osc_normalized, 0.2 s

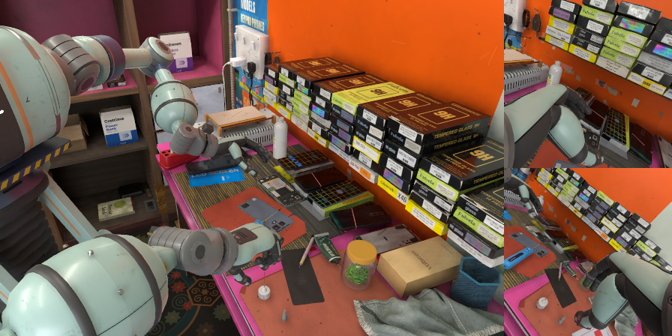R 541 68 176, 14 23 -96, 42 87 27, 42, tips 15 18 124, 24 75 125, 6 75 125, -10 40 66. L 411 455 139, 81 -4 -58, -8 -100 -4, 64, tips 15 -7 124, 24 -86 125, 6 -86 126, -10 -40 66. Camera 687 -360 671, -29 79 -53, 94 34 0

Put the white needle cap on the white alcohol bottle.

[-0.012, 0.063, -0.044, -0.037, 0.019, 0.093, 0.12, 0.000, 0.000, 0.000, 0.000, 0.000, 0.000, 0.000, 0.000, 0.000, 0.000, 0.000, 0.000, -0.057, 0.159, -0.008, -0.018, -0.048, 0.142, -0.33, 0.000, 0.000, 0.000, 0.000, 0.000, 0.000, 0.000, 0.000, 0.000, 0.000, 0.000, 0.000]
